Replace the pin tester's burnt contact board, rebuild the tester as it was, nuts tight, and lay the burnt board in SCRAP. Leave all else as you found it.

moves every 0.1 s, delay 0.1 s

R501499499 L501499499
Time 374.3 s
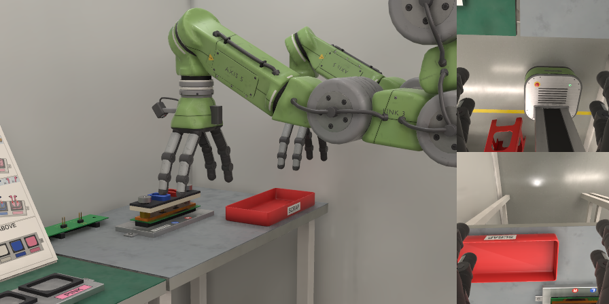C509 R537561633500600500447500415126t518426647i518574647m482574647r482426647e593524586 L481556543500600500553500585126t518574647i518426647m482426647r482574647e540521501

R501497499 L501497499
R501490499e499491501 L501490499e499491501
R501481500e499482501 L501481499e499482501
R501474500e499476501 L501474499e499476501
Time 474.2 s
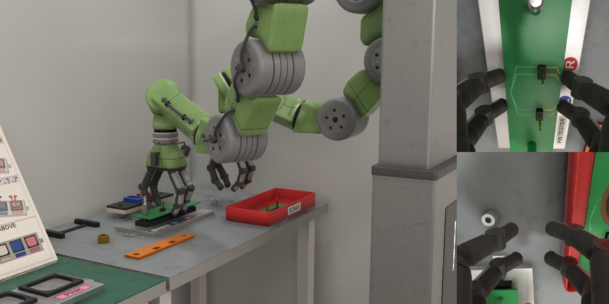C509 R494584675501600499584499446024t518479646i518519645m482518645r482482645e560537634 L458591640500600500584500446054t519535646i518465646m482465646r482535647e499541576

R472503516t500499500i500503501m500504501r500496501 L501503499t500498500i500503500m500503500r500496500
R482502510t500499501 Lt500501500i500499500m500499500r500501500
R492501504 Lt500501500i500499500m500499500r500501500
Lt500502500i500498500m500498500r500502500
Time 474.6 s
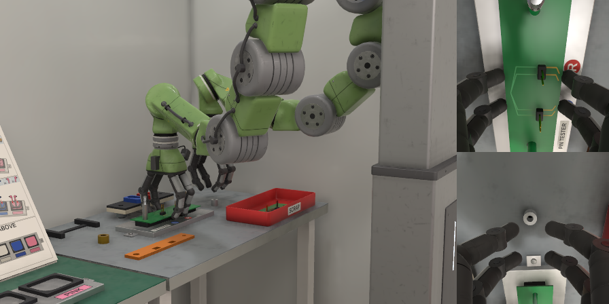C509 R483585681501600500584499446027t518478646i518521646m482521646r482479646e549536641 L458592640500600500584500446057t519536647i518463646m482464646r482537647e499541575

Lt500502500i500498500m500498500r500502500
Lt500504500i500496500m500496500r500504500
Lr500504500
R501500499500499500500 Lm500497500
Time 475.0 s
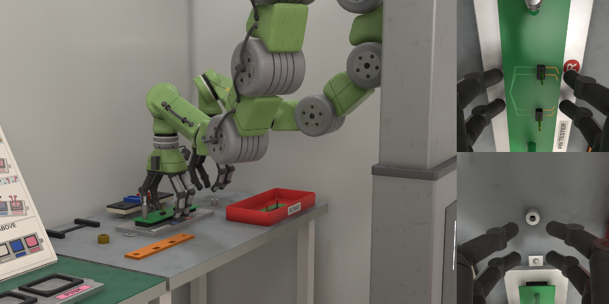C509 R483585681500600500584500446027t518478647i518522646m482522646r482478646e548536642 L459592640500600500584500446063t519540647i518460646m482461646r482539647e499541575

L500498499t500501500
L500492499t500501500
L500483499t500497500i500503500m500503500r500497500
L501470499t500491500i500509500m500509500r500491500
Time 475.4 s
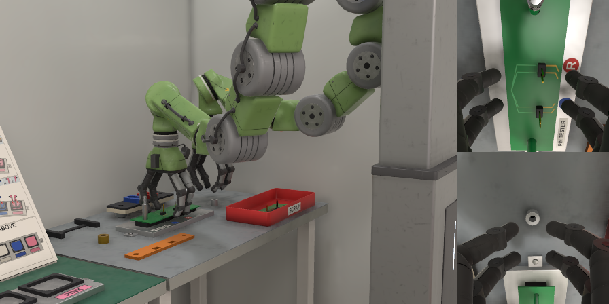C509 R483586681500600500585500447027t518478647i518522646m482522646r482478646e548536642 L458590640500600500584500446066t519541647i518459646m482459646r482541647e499541575

L501462497i500508500m500508500r500492500
L501468486t500496499i500506499m500506499r500494499
L501479473t500498500i500501500m500501500r500498500
L501485465i500501500m500501500r500499500
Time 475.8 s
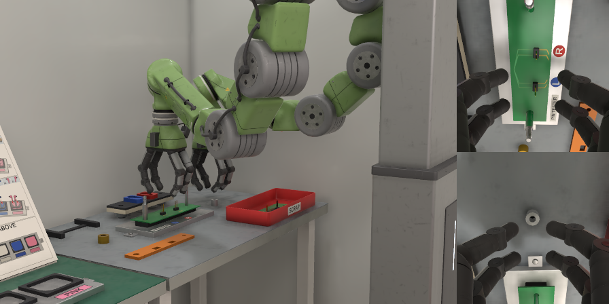C509 R483586681500600500585500447027t518478647i518522646m482522646r482478646e548536642 L459578637500600501584501446049t519533646i518467646m482467646r482533646e499539575

L501486462t500496500i500505500m500505500r500495500
L501491454t500498500i500501500m500501500r500498500
L502498447i500501500m500501500r500498500
L502509444t500495499i500506499m500506499r500493499
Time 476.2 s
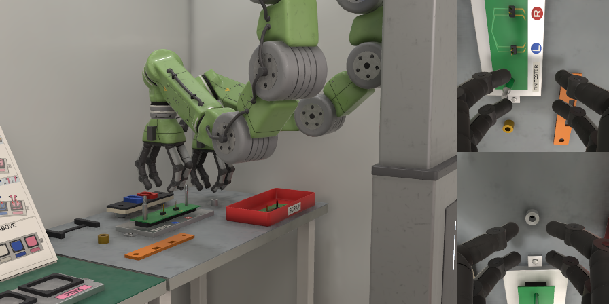C509 R483586681500600500585500447027t518478647i518522646m482522646r482478646e548536642 L459573620500600501584501446045t519530646i518469646m482469646r482530646e503539565

L501519447t500499500i500501500m500501500r500499500
L501525450t500496499i500506499m500506499r500494499
L501526454t500502501i500499501m500499501r500502501
L502520465
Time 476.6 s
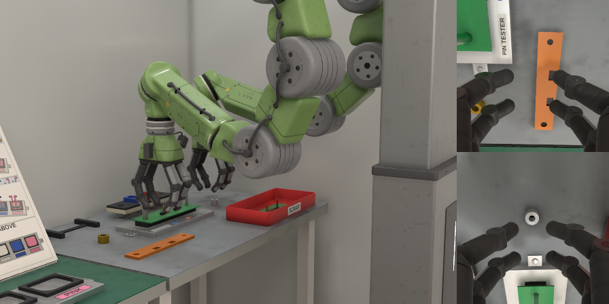C509 R483586681500600500585500447027t518478647i518522646m482522646r482478646e548536642 L460581598500600501584501446037t519527646i518473646m482473646r482526646e512543550

L501513477
L501506489
hold
L501500499
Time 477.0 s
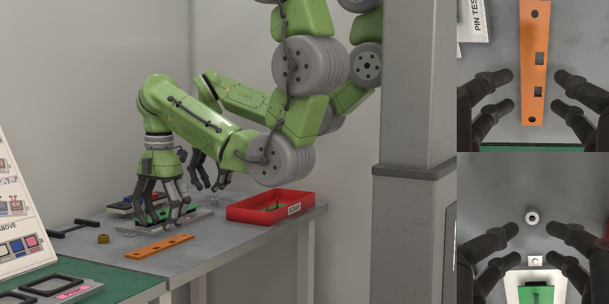C509 R483586681500600500585500447027t518478647i518522646m482522646r482478646e548536642 L460586590500600501584500446041t519529647i518472647m482471647r482529647e518546545

hold
hold
L501504500
L501510500
L500517500
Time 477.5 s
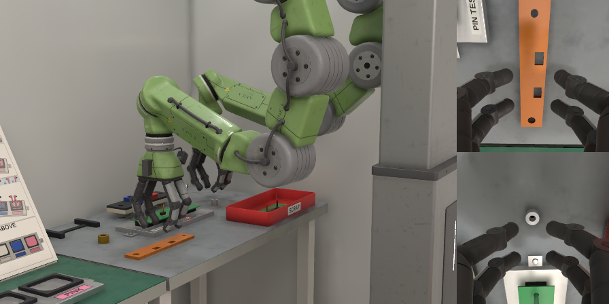C509 R483586681500600500585500447027t518478647i518522646m482522646r482478646e548536642 L460587590500600500584500446041t519529647i518472647m482471647r482529647e518546545

L500522500
L501519500
L501512499
L501505499
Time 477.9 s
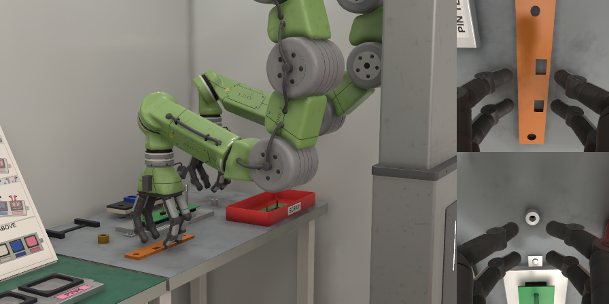C509 R483586681500600500585500447027t518478647i518522646m482522646r482478646e548536642 L460595590500600500584500446041t519529647i518472647m482471647r482529647e519548544

hold
hold
Lt500496500i500503500m500503500r500496500
Lt500491500i500508500m500508500r500491500
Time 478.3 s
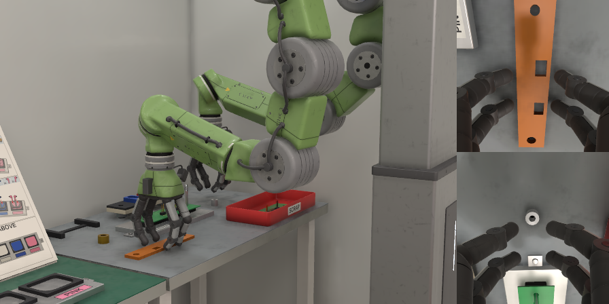C509 R483586681500600500585500447027t518478647i518522646m482522646r482478646e548536642 L460596590500600500584500446041t519529647i518472647m482471647r482529647e520548543

Lt500487500i500512500m500512500r500487500
Lt500489500i500512500m500512500r500488500
Lt500498499i500503499m500503499r500496498
Lt500492497i500511496m500511496r500487495
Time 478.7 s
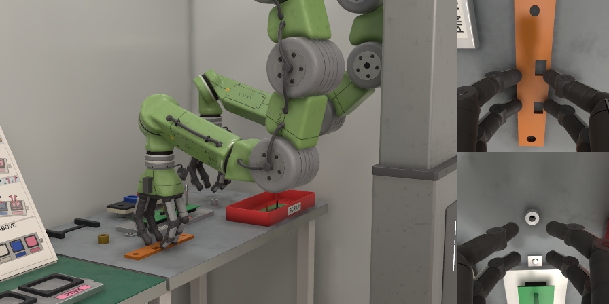C509 R484585681500600500585500447027t518478647i518522646m482522646r482478646e548536642 L460595590500600500584500446019t519516647i518481647m482481647r482519648e520548543

Lt500493497i500512495m500512495r500487495
Lt500492497i500513495m500513495r500485495
Lt500491497i500514495m500514495r500484495
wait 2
L500498499t500488495i500519493m500519493r500480492
L500493499t500487495i500520492m500520492r500479492
L500483500i500521492m500521492r500477491
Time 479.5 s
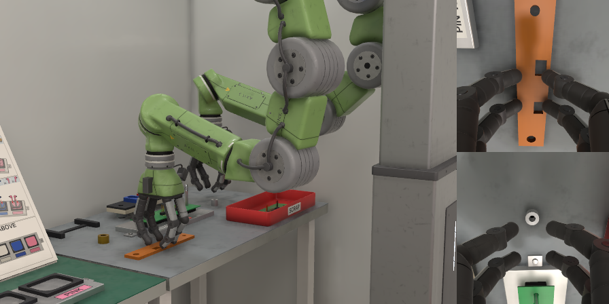C509 R483586681500600500585500447027t518478647i518522646m482522646r482478646e548536642 L460595590500600500584500446019t519516646i518481647m482481647r482519647e519548544

L501475504t500486494i500523491m500523491r500476490
L501472523t500485493i500524490m500524490r500475489
L500473544t500484493i500525489m500525489r500474488
L499474554t500483492i500526488m500526488r500473487
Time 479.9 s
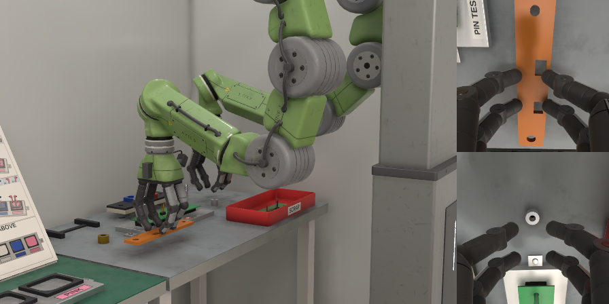C509 R483585681500600500585500447027t518478647i518522646m482522646r482478646e548536642 L460587593500600500584500446019t519516646i518481647m482481647r482519647e516546546

L499475553t500482492i500528487m500528487r500471487
L500475550t500481492i500529487r500470486
L500475549t500480491i500530486m500530486r500469485
L501478549t500479490i500531485m500531485r500468484
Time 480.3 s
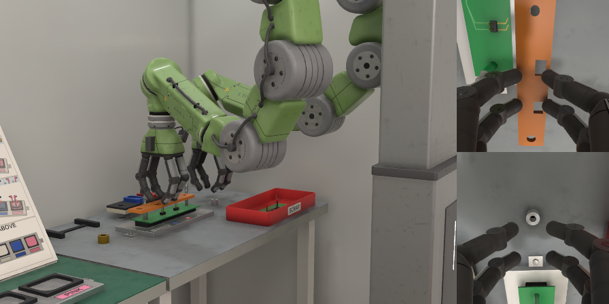C509 R483586681500600500585500447027t518478647i518522646m482522646r482478646e548536642 L459576616500600499584500446019t519516646i518481647m482481647r482519647e505541560

L501482547501499500500i500532484m500532484r500467483
L500491540t500478489i500534483m500533483r500466482
L499500530
L500507517
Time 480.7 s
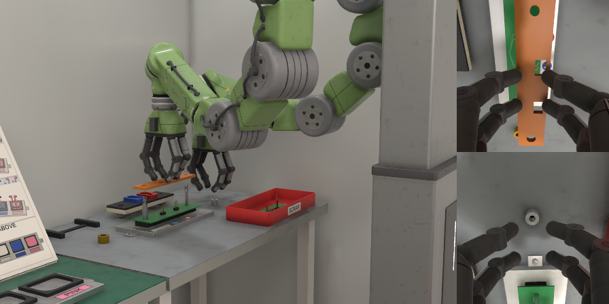C509 R484585681500600500585500447027t518478647i518522646m482522646r482478646e548536642 L459570635500600499585500447019t519516646i518481647m482481647r482519647e498535575

L500509506
L501507500
hold
hold
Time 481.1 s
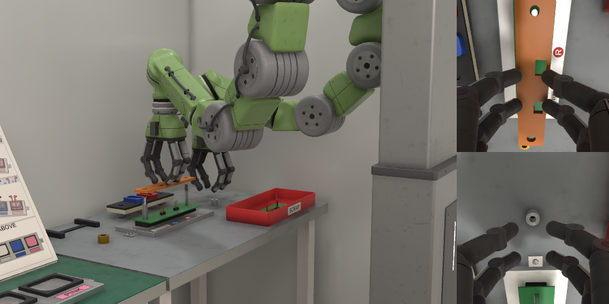C509 R483586681500600500585500447027t518478647i518522646m482522646r482478646e548536642 L458573640500600500585500447019t519516646i518481647m482481647r482519647e497536578

hold
hold
hold
L500499498
hold
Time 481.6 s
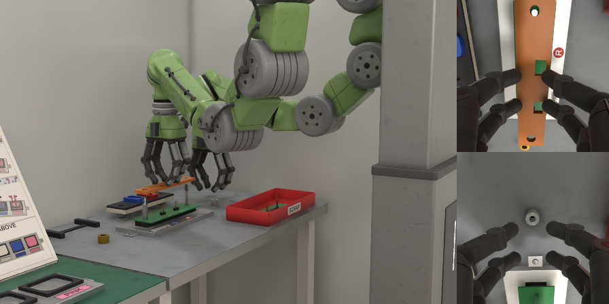C509 R483586681500600500585500447027t518478647i518522646m482522646r482478646e548536642 L459573640500600500585500447019t519516646i518481647m482481647r482519647e497536578

L500499498
Le501484498
Le501484498
Le501484498
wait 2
R500504499 L501503499
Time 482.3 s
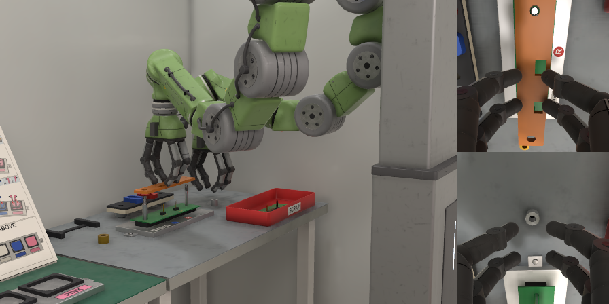C509 R483586681500600500585500447027t518478647i518522646m482522646r482478646e548536642 L458573640500600500585500447019t519516646i518481647m482481647r482519647e497536578

R500510499 L501507499
R501518499 L501511500
R501523498 L500513500
R501520499 L500514499
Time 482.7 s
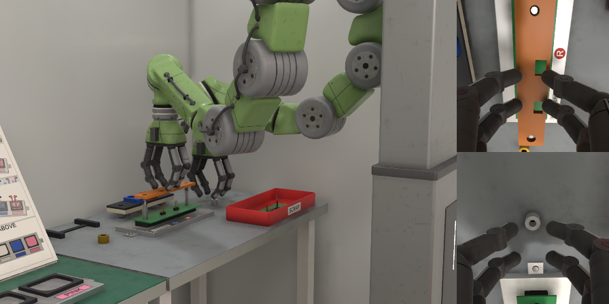C509 R483591681500600500585500447027t518478647i518522646m482522646r482478646e549538642 L458577640500600500585500447019t519516646i518481647m482481647r482519647e497537578

R500512499t500503500i500498501m500498501r500502501 L501516499
R500504499t500509500i500493501m500492501r500507501 L501519499
Rt500502500i500497500m500497500r500503500 L501522499
Rt500505498i500492497m500492497r500508497 L500517499
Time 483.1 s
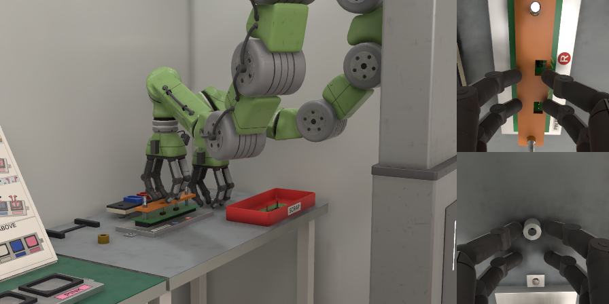C509 R483596681500600500585500447019t518484647i518518647m482518647r482482647e549539641 L458584640500600500585500447019t519516646i518481647m482481647r482519647e498540577

Rt500503500i500497500m500496500r500503500 L500511499i500533483
Rt500504500i500496500m500496500r500504500 L500505499t500486493i500524489m500524489r500475488
Rt500498500i500502501m500497501r500503501 Lt500500498i500506496m500506496r500494496
Rt500502499i500497499m500498499r500502499 Lt500511500i500493499m500493499r500508499
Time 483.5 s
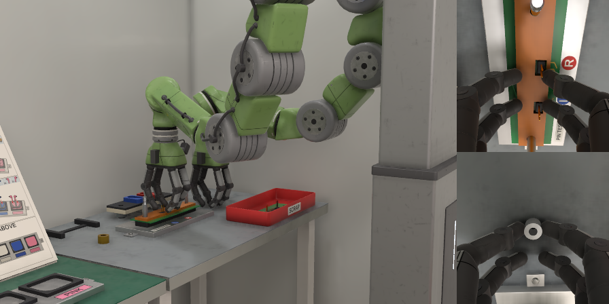C509 R483596681500600500585500447014t518485647i518516647m482513646r482486646e549539641 L458589640500600500585500447019t519516646i518481647m482481647r482519647e499541576

Rt500506498i500492497m500494497r500506497 L501500499500500500500t500512501i500490500m500490500r500509500
Rt500511497i500486495m500489495r500511495 Li500489501m500489501r500510500
Ri500486495m500490496 Li500495501m500495501r500505501
Lt500501500r500501500
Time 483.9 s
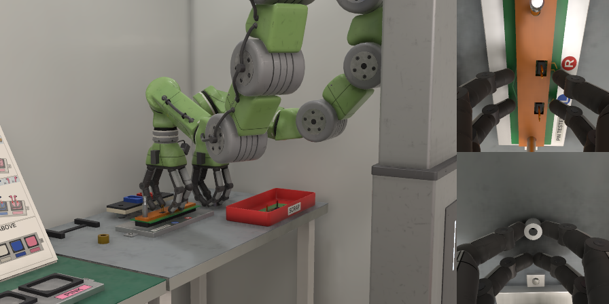C509 R483596681500600500585500447012t518487646i518515646m482506644r482493643e549539641 L458589640500600500585500447040t519528647i518472646m482472646r482528646e499541576

Ri500486495
Rt500509496
hold
hold
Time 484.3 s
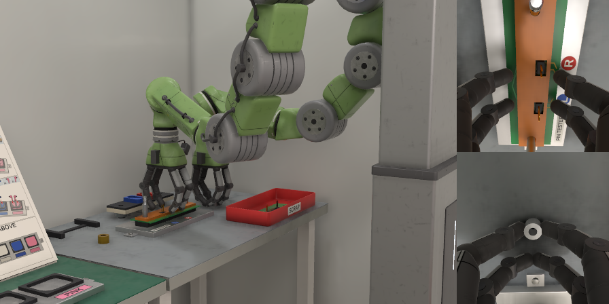C509 R483596681500600500585500447012t518487647i518514646m482506644r482494643e549539641 L458589640500600500585500447041t519528647i518472647m482471647r482528646e499541576

R501496500 L500492499
R501492500 L500484499t500497500i500503500m500503500r500498500
R501483499 L501473499t500496499i500505499m500506499r500495499
R499475496 L499467496t500489497i500516496m500516496r500485496
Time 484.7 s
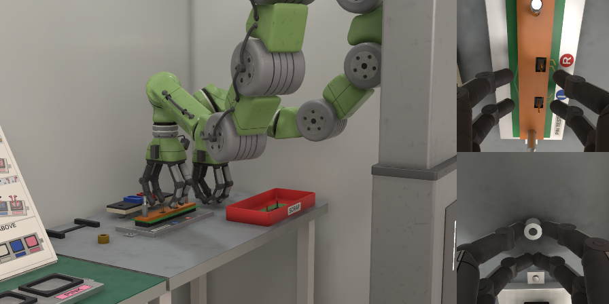C509 R484594681500600500585500447012t518487646i518514646m482506644r482494643e549539641 L458585640500600500585500447038t519527647i518473647m482473647r482527646e499540576

R491468485 L488470481t500497499i500504499m500504499r500497499
R484465472 L475479465t500502501i500497501m500496501r500503501
R479464464 L468487456m500493502
R478466462 L468493455
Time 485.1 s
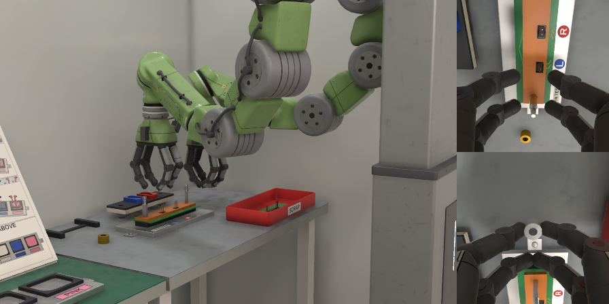C509 R479581674500600500585500447012t518487646i518514646m482506644r482494643e547536640 L452574631500600501585501447029t519523646i518478646m482478646r482523645e497538574

R477471462 L469502456
R478477463 L470509458
R481490469 L471516459
R486502476 L472519461
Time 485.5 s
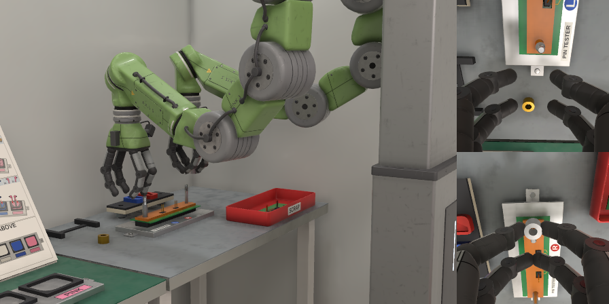C509 R470570659500600501585500447012t518487646i518514646m482506644r482494643e541530638 L439575613500600501585500447033t519525647i518475646m482476646r482525646e494539566

R492509485 L474521463
R497509493 L476519466
R500506498 L482513474
L489508483
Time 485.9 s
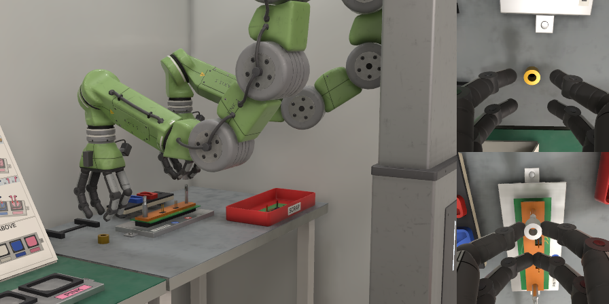C509 R466573653500600500585500447012t518487646i518514646m482506644r482493643e539531636 L428584598501600500585500447033t519525647i518475646m482476646r482525646e492542560

L496504492
hold
hold
hold
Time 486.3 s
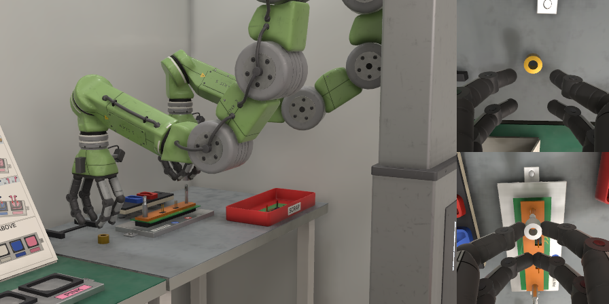C509 R466573653500600500585500447012t518487646i518514646m482506644r482493643e539532636 L426586595500600500585500447033t519525647i518475646m482476646r482525646e492542559

hold
hold
L501498501
hold
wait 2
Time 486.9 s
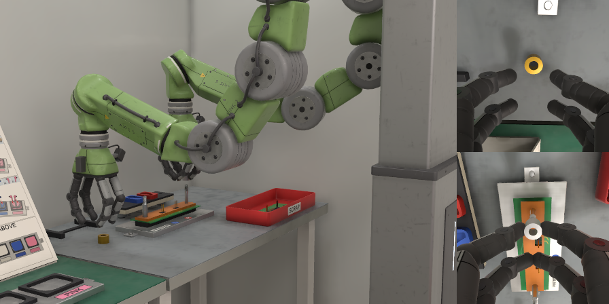C509 R466574653500600500585500447012t518487646i518514646m482506644r482494643e539532636 L426585595500600500585500447033t519525647i518475646m482476646r482525646e492542559

R501502500 L501505500
R501506500 L501511500
R501508500 L501518500
R501510500 L501522500
R501515500 L502520500
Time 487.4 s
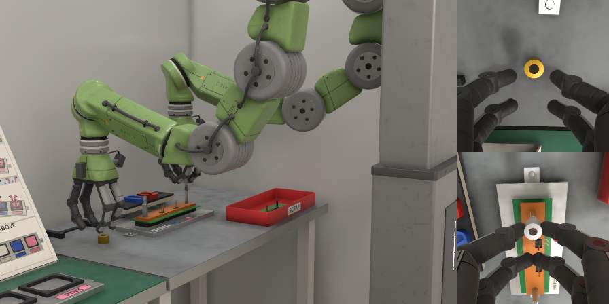C509 R466576653500600500585500447012t518487646i518514646m482506644r482493643e539533636 L426590595500600500585500447033t519525647i518475646m482476646r482525646e492543559

R501519500 L502513500t500497500i500502500m500502500r500498500
R501521500 L501505500t500492500i500508500m500508500r500493500
R501520499 Lt500495500i500505500m500505500r500495500
R501515499 Lt500496499i500506499m500506499r500494499
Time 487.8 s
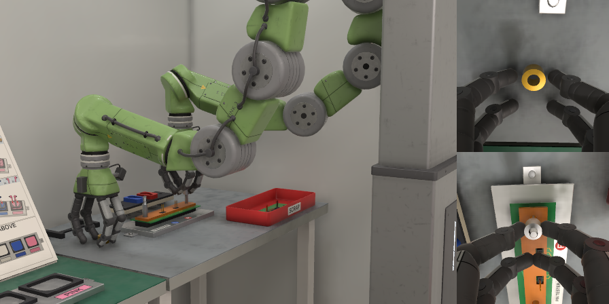C509 R466583653500600500585500447012t518487646i518515646m482506644r482493643e540536636 L426596595500600500585500447027t519521647i518478646m482478647r482523646e493544558

R501509500t500507497i500490496m500496498r500504498 Lt500492497i500511496m500511496r500489497
R501504500t500502499i500497499m500499499r500501499 Lt500490497i500514495m500513495r500487496
Rt500499500i500501500m500501500r500499500 Li500512496
Rt500499500i500501500m500501500r500499500 Li500513496
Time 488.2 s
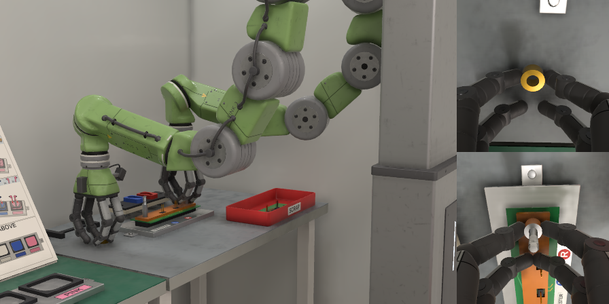C509 R466588653500600500585500447013t518486646i518515647m482506644r482493643e541537635 L426596595500600500585500447018t519517646i518483646m482489643r482511644e493544558

Rt500498500i500502500m500502500r500498500 Lm500502500
Rt500498500i500502500m500503500r500497500
Rt500495500i500505500m500508501r500493501 Lt500491497
Rt500494500i500505500m500511502r500490502
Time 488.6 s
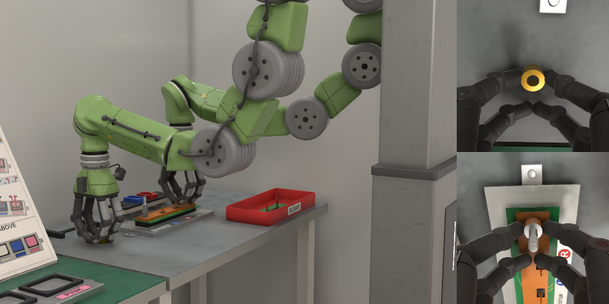C509 R466588653500600500585500447018t518484647i518518647m482509644r482490644e541537635 L426596595500600500585500447018t519517646i518483646m482493642r482508642e493544558

Rm500510502r500491502
Rm500507502r500493502
Rm500504501
Rr500497501
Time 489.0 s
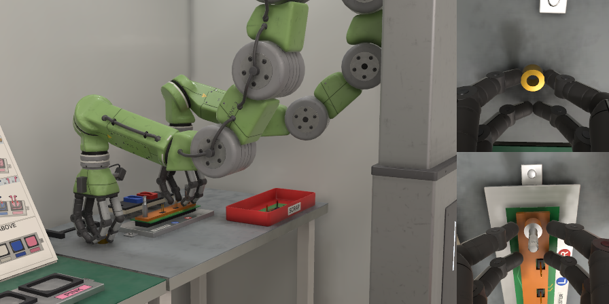C509 R466588653500600500585500447028t518478647i518522647m482520646r482480646e541537635 L426596595500600500585500447018t519517646i518483646m482493642r482508642e493544558

hold
Rm500501500
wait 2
L501497500
L501493500
L501487500
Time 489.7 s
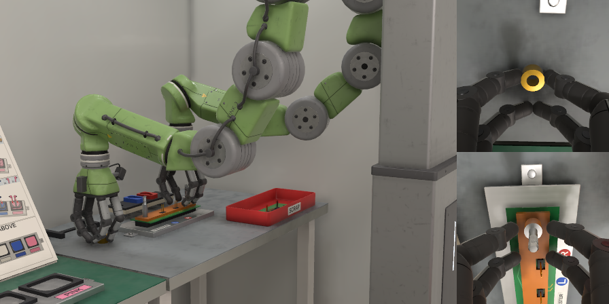C509 R466588653500600500585500447028t518478647i518522647m482522646r482478647e541537635 L426595596500600500585500447018t519517646i518483646m482493642r482508642e493544558

L501484499
L501488499
hold
L501499500
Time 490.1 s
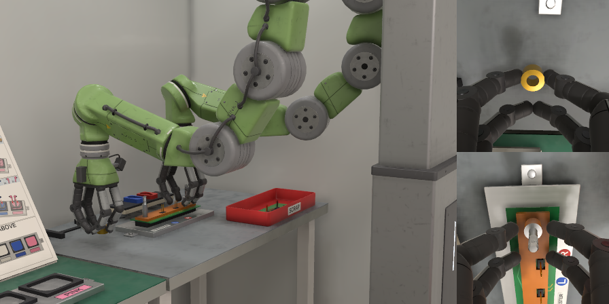C509 R466588653500600500585500447028t518478647i518522647m482522646r482478647e541537635 L426590595500600500585500447018t519517646i518483646m482493642r482508642e493543559

hold
R501498500
R501492500 L503497502
R501484499t500497500i500503500m500503500r500497500 L506494505
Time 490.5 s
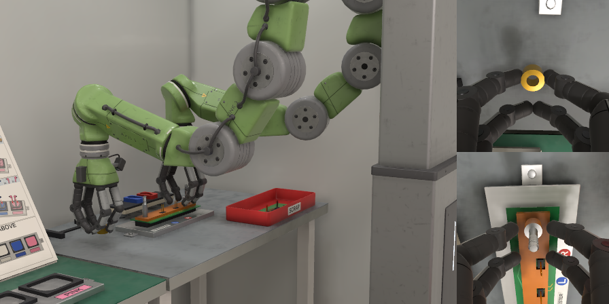C509 R466588653500600500585500447028t518478647i518522647m482522646r482478647e541537635 L426590596500600500585500447018t519517646i518483646m482493642r482508642e492543559

R501472499t500492500i500508500m500508500r500491500 L511487511
R499464501t500487500i500513500m500513500r500487500 L517481518
R487468510t500484500i500516500m500517500r500483500 L523474526
R473481520t500487500i500514500m500514500r500486500 L527469531
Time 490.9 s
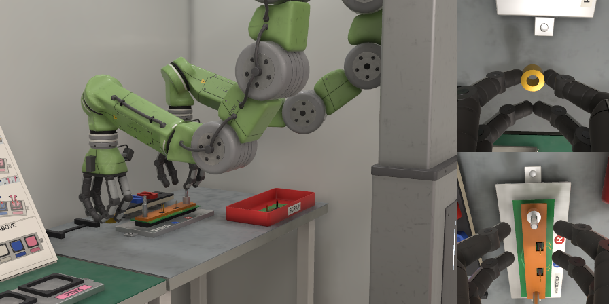C509 R466576654500600500585500447048t518468647i518532647m482531647r482468647e539534636 L431585601500600500585500447018t519517646i518483646m482493642r482508642e493543560

R462496527 L528467534
R459507528 L526470533
R461516527e478493510 L523480527e504481510
R466521523e469487515 L519491520e505485506
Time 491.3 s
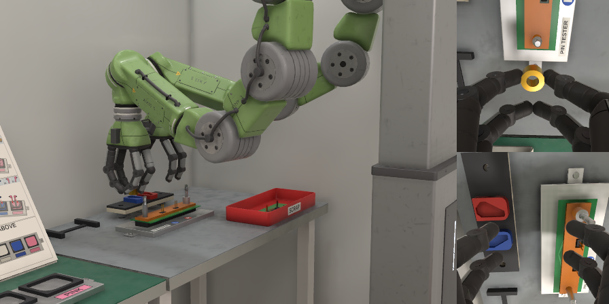C509 R450576664501600500585499447069t518457647i518543647m482542647r482457647e524527642 L442572615499600500585501447018t519517646i518483646m482493642r482508642e495539565

R475518517 L513501511e503494503
R484512510 L507507505e501501501
R493506504 L502506501
L501502500
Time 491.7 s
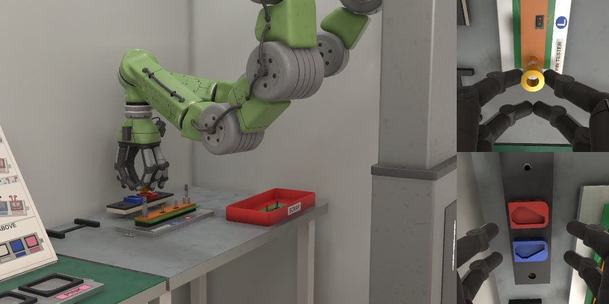C509 R440582671501600500585499447070t518457647i518543647m482543647r482457647e514522647 L446573619500600500585500447018t519517646i518483646m482493642r482508642e497535567

hold
hold
R501505499 L501502500
R500512499500499501500 L501506500
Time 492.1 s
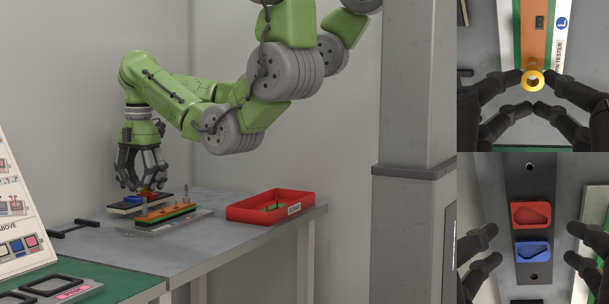C509 R440583671500600500585500447070t518457647i518543647m482543647r482457647e514522647 L446574619500600500585500447018t519517646i518483646m482493642r482508642e497535567

R500520499 L501510499
R500524500 L500511499
R501521500 L501514500
R501513500t500503500i500497500m500497500r500503500 L501516500
